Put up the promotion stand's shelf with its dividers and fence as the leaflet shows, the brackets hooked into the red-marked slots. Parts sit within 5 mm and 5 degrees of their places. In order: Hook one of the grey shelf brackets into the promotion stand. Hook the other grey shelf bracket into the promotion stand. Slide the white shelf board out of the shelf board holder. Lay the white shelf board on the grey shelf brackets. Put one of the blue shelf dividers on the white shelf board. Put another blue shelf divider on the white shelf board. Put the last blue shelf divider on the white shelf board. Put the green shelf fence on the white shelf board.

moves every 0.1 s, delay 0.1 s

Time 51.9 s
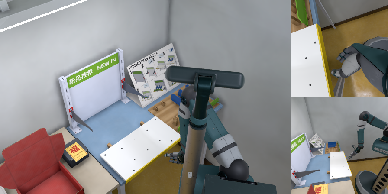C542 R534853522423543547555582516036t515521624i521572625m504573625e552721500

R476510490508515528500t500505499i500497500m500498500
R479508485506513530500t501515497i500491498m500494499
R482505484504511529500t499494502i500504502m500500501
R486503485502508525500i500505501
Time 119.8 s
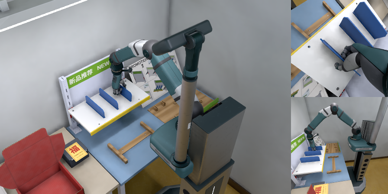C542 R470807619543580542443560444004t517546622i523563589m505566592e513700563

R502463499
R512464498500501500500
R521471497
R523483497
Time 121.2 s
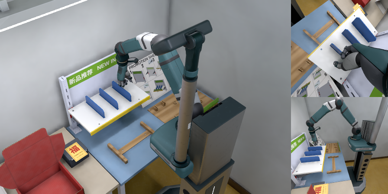C542 R479790617543580542443560444000t530549622i523561591m505564596e522688556

Rt518536464
Rt503523477
Rt500504496
Rt492490513
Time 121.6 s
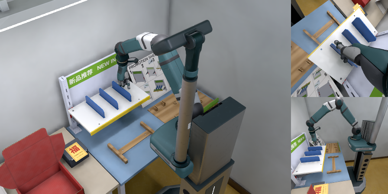C542 R479790617543580542443560444000t568591583i523561591m505562596e522688556

Rt499488510
Rt514481507
Rt521482500
Rt520482499
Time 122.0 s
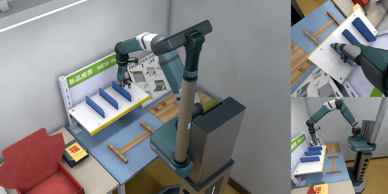C542 R479790617543580542443560444000t567581593i523561591m505562596e522688556

Rt513484500
Rt511484499
Rt510483499
Rt508482501
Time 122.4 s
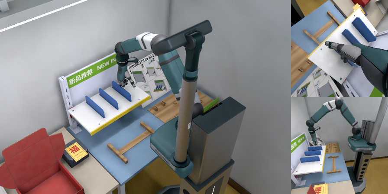C542 R479790617543580542443560444000t588560593i523561591m505562596e522688556

Rt507481500
Rt504481501
Rt499481505
R501500500t500480503
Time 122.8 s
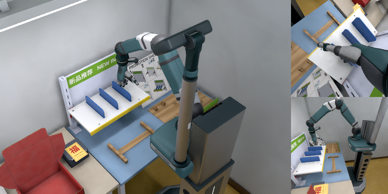C542 R479790617543580542443560444011t597536593i523561591m505562596e522688556

R508501499500502500500t500479501
R518502498500505500500t496481503
R531503496500508500500t493481504
R543505494500511500500t493484503
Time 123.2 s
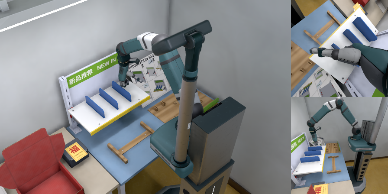C542 R484791616545580540440560447034t595512597i523561591m505562596e526686555

R553507492500514500500t494488503
R560508491500517500500t493492504
R562509491500518500500t488494508
R562510492500518500500t485496510
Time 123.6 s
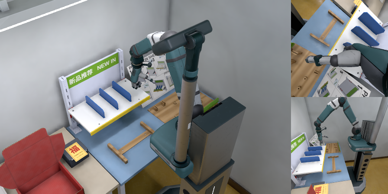C542 R503793613551580532432560458048t587498601i523561591m505562596e534681553

R560514494499519500500t482497510
R559517495499520500500t482498509
R557521498499520500500t483498507
R556524500500521500500t482498507
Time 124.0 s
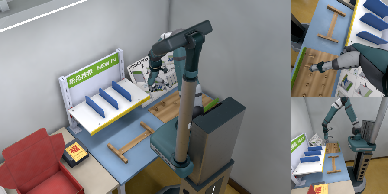C542 R529799610558580517423560478053t568494613i523561591m505562596e544678552

R554527502500522500500t480499506
R553528503500522500500t479500505
R553529503500522500500t480501504
R553529502500522500500t480501503
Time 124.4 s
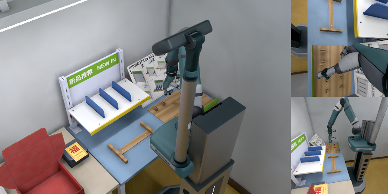C542 R552810610560580498420560503055t544492622i523561591m505562596e552681560

R552529503500521500500t478501502
R552529503500521500500t483501501
R552528504501522500500
R551528503501522500500
